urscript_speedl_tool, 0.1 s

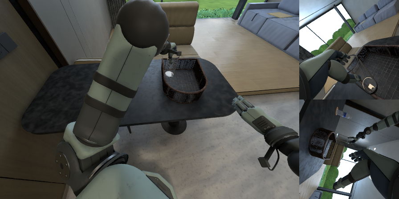R 354 352 235, 44 46 77, -75 -28 60, 81, tips 12 -11 103, 18 89 104, 3 90 105, -10 90 102. L 130 347 585, 30 93 20, -35 30 -89, 60, tips 12 -8 105, 18 -83 106, 3 -77 105, -11 -76 102. Camera 628, 0 78 63, 100 0 0

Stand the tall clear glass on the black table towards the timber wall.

speedl(in_tool([0.000, 0.000, 0.000, 0.00, 0.00, 0.00]), a=5) # right
rq_move(0) # right
set_thumb([0.000, 0.000, 0.000]) # right
set_index([0.000, 0.000, 0.000]) # right
set_middle([0.000, 0.000, 0.000]) # right
set_ring([0.000, 0.000, 0.000]) # right
speedl(in_tool([-0.190, 0.113, -0.087, 0.02, -0.01, -0.05]), a=5) # left
rq_move(111) # left
set_thumb([0.000, 0.000, 0.000]) # left
set_index([0.000, 0.000, 0.000]) # left
set_middle([0.000, 0.000, 0.000]) # left
set_ring([0.000, 0.000, 0.000]) # left
